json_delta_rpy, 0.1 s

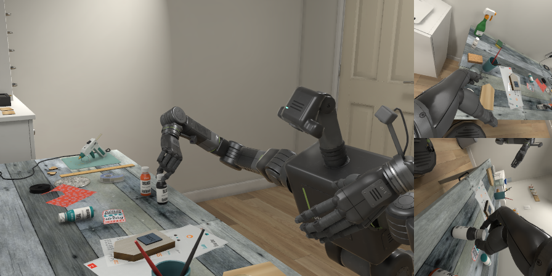R 449 -447 854, 56 4 -83, -1 100 5, 14, tips 15 24 124, 15 62 125, 6 44 71, -10 40 63, -22 40 57. L 432 241 998, -2 -88 -47, -90 -19 39, 96, tips 15 12 123, 21 -106 124, 4 -106 125, -13 -107 122, -28 -104 102. Camera 1010 806 1304, -49 -84 -23, -87 50 1

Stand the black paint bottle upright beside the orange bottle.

{"right": {"position": {"x": 0.0, "y": 0.1, "z": 0.0}, "grip": 0.00}}
